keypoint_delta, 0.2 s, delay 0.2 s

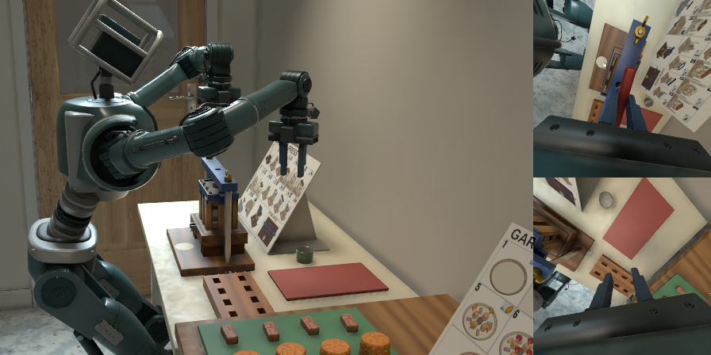R 72 357 1416, 1 100 -1, 92 -1 -39, 32. L -123 307 1655, 0 100 1, 92 0 40, 16. Base. Camera 658, 1 26 97, 100 -3 0

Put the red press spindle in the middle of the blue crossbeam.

R500500500 L501520481495501493507501503 B500500500
